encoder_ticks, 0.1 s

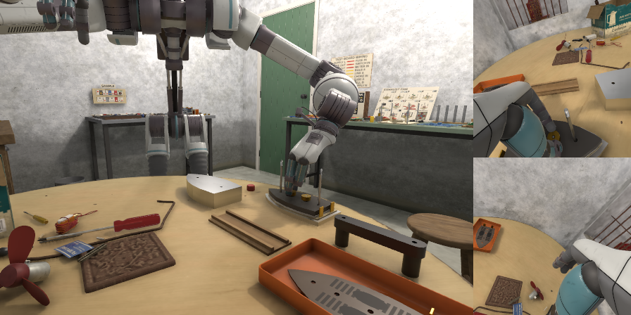R joints 82 58 -52 131 -126 93 -119, 612 -212 423, 0 0 -100, 100 0 0, 119, tips 21 -14 152, 30 130 154, 6 130 155. L joints 43 60 -46 101 85 -46 -20, 579 276 54, -18 -18 -97, -72 70 1, 6, tips 22 -39 153, 24 -77 154, 9 -55 80. Torso joints 502. Base. Camera 1236 -54 291, -95 25 -21, 25 97 0
2978,2711,1454,3538,611,3104,689,119,21,-14,152,30,130,154,6,130,155,2534,2730,1519,3197,3015,1526,1817,6,22,-39,153,24,-77,154,9,-55,80,502,0,0,2048

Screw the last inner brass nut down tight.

2978,2711,1454,3537,612,3102,688,119,21,-14,152,30,130,154,6,130,155,2595,2678,1506,3112,3135,1364,1541,0,22,-48,151,24,-69,152,9,-55,79,502,0,0,2048
